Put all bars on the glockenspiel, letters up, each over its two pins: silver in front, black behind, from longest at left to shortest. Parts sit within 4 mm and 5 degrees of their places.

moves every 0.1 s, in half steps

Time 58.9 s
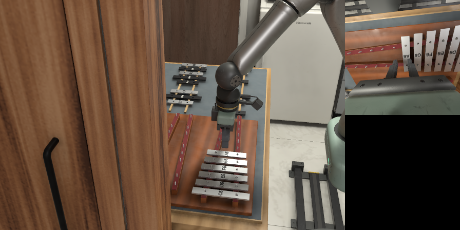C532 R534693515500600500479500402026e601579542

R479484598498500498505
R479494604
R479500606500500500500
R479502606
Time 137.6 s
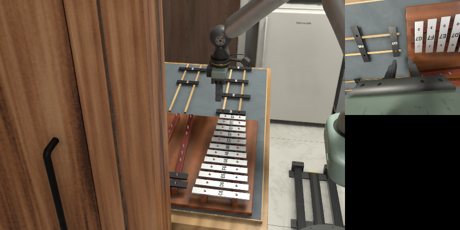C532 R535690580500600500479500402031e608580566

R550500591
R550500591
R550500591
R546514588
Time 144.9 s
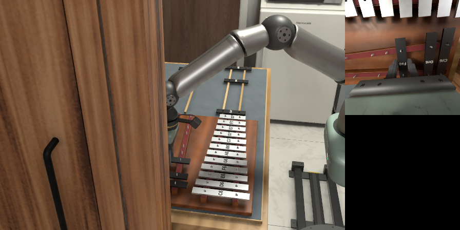C532 R490703506500600500479500402026e569612535

R500482500e502496509
R500466508
R503450523
R506448546
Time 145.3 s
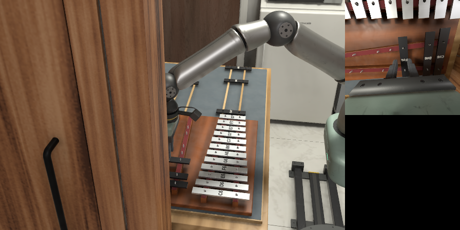C532 R490695509500600500479500402026e571609537

R512466578
R515484600500500500505
R516492606
R514498605
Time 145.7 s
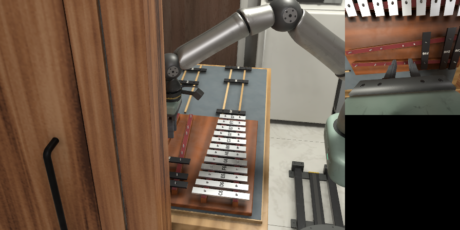C532 R493690529500600500480500402031e576602547

R516502606
R516500606
R516500606
R516500606
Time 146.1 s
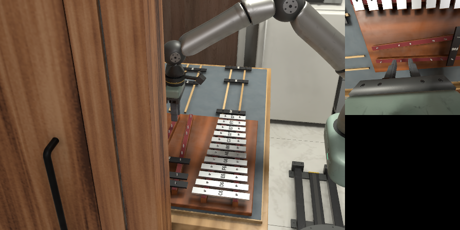C532 R496690552500600500480500402031e580599558

R514500605
R514500605
R516500606
R516500606
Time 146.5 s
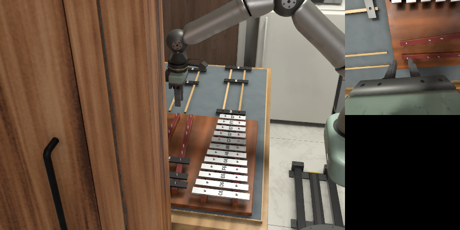C532 R499690576500600500480500402031e583598568

R514500605e511512552
R514500605
R516500606
R516502604
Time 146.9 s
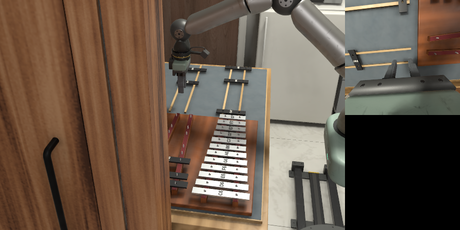C532 R502690600500600500480500402031e585602579

R516500606
R516500606
R516500606
R514500605
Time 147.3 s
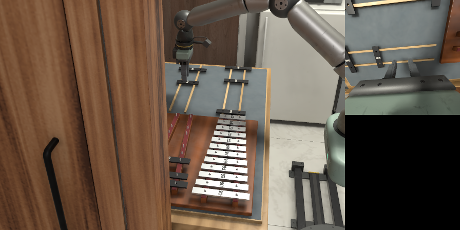C532 R506690624500600500480500402031e586608589

R514500605
R514502595
R510502576
R506500548
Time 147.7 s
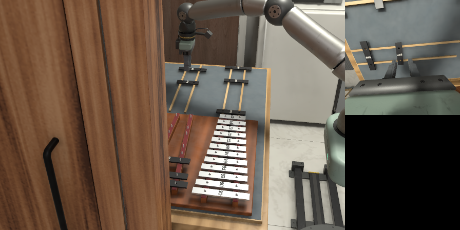C532 R508690643500600500479500402031e585618598

R505500526
R502498511
hold
hold
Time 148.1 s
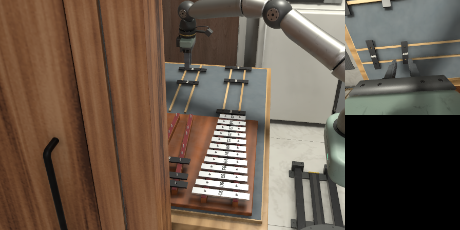C532 R509690648500600500479500402031e585620600

hold
hold
B500498500
B500490500
B501476500
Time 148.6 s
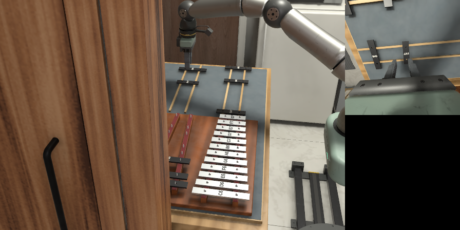C532 R509690650500600500480500402031e585620601

B501461500
B501452499
B502451499
B501457500
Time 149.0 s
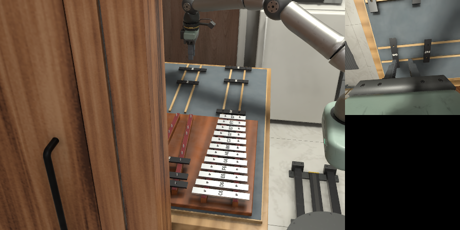C532 R513690669500600500479500402031e589620620

B501470500
B501486500
hold
hold
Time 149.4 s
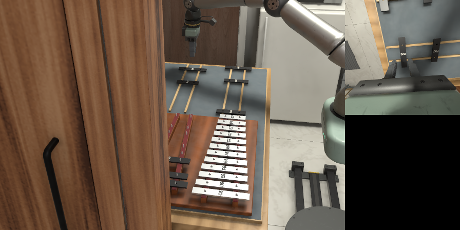C532 R515690677500600500479500402031e591620629

hold
hold
hold
hold
R500522498
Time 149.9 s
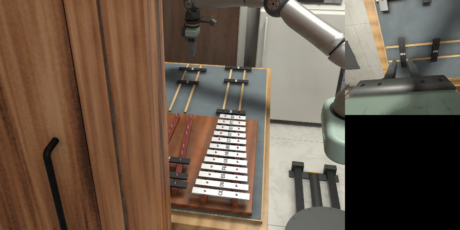C532 R515690677500600500479500402031e591620628

R500548498
R500570500
R500576500
R500558500
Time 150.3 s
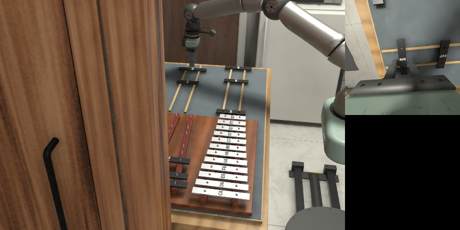C532 R515704676500600500479500402031e589624630

R500534500
R500516500
R500510500
hold
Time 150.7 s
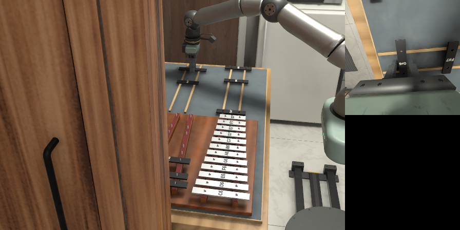C532 R515709676500600500479500402031e589626630

hold
R500500500500500500497
hold
hold
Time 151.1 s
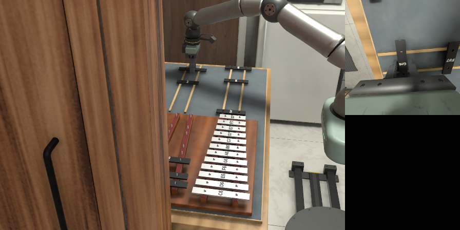C532 R515709676500600500479500402028e589626630

R500500500500500500497
hold
R500498500500500500497
hold
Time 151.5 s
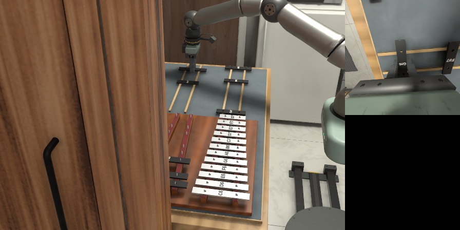C532 R515709676500600500479500402024e589626630

R500500500500500500497
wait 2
R500498500
R500488500
R500474500
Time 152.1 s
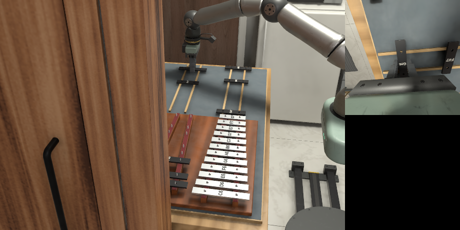C532 R515708676500600500479500402023e589625630

R498450498
R498430489
R494428460
R489438430
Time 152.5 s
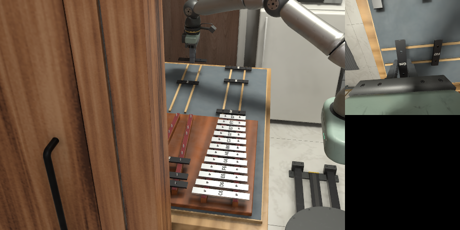C532 R515695672500600500479500402023e591618627

R486464407
R484488396
R483498392
R483500392
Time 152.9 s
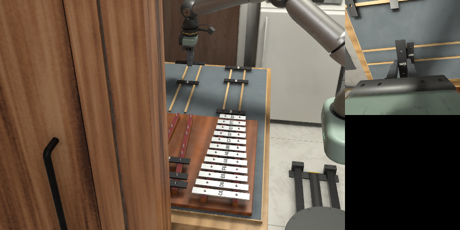C532 R511690650500600500479500402023e591607616

R485500392
R482500394
R483500392e494482460
R483500392
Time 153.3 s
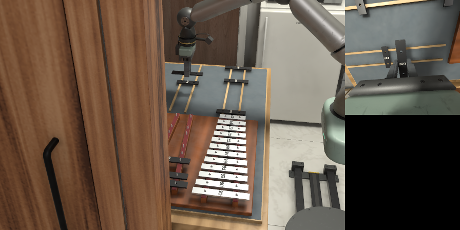C532 R507691626500600500479500402023e590601606

R485498392
R483500392
R482500394
R485500392
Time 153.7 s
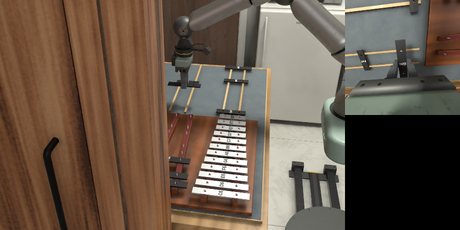C532 R504691605500600500479500402023e588599595

R485500392
R483500392
R482500394
R485500392
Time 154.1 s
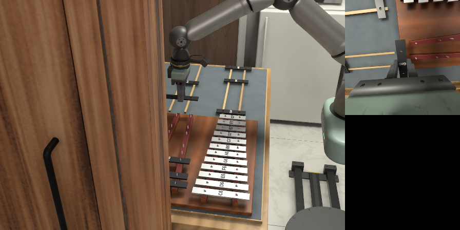C532 R500691577500600500479500402023e585600584

R483498392
R482500394
R482502394
R483500392
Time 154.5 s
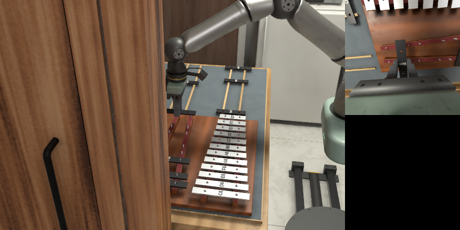C532 R497690553500600500479500402023e580603572

R485500392
R485500392
R482504394
R483512398
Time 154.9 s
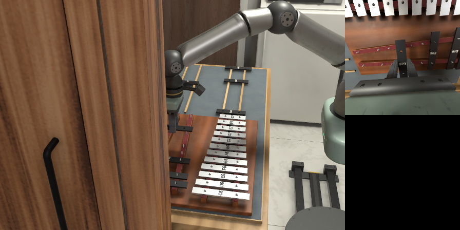C532 R494691532500600500479500402023e576611559

R487524419
R492532445
R496526472
R498514491
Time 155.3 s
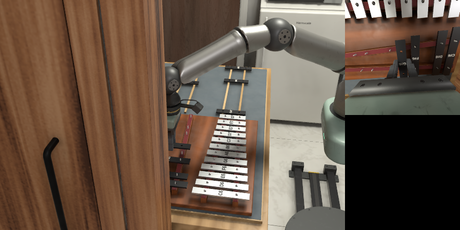C532 R491697516500600500479500402023e573620551

R500504498
R500502500e496502507
R500500500
hold
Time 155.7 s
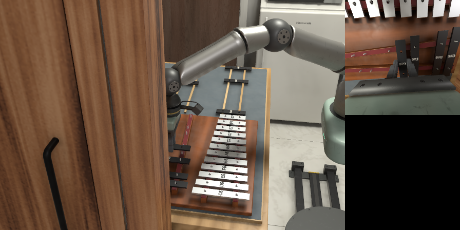C532 R491697516500600500479500402023e572620552

hold
hold
R500500500
hold
R498500498
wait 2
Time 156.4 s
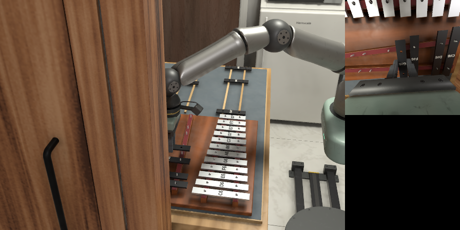C532 R491697515500600500479500402023e572621552

hold
R502508502
R503516503
R502518500
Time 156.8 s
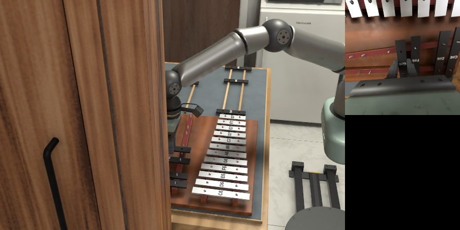C532 R492700516500600500479500402023e572621552

R500518500
R500516498
R500510498
R500504500
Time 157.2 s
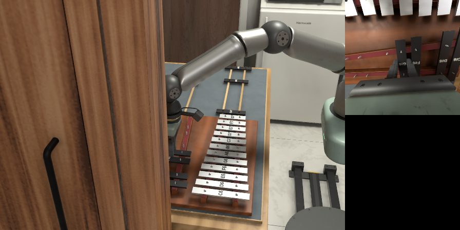C532 R492702515500600500479500402023e572622552

hold
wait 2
R500500500500500498503
hold
R500494498
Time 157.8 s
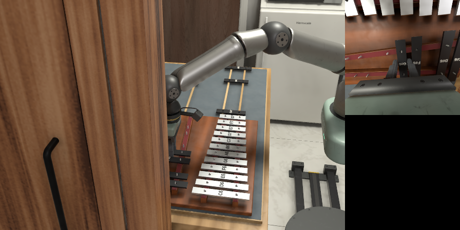C532 R492703515501600500479500402026e571623551

R500482498
R502466509
R509448523
R522448548
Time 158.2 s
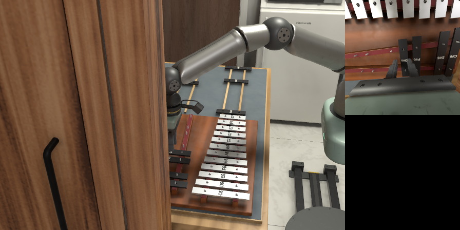C532 R492695518501600500479500402026e573618553

R537466574
R545484594500500500505
R546494600
R546500600
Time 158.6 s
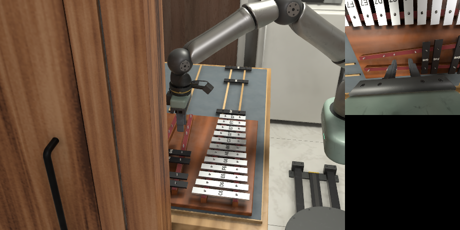C532 R501690537500600500479500402031e582602565

R546500598
R548500599
R548500599
R546500600
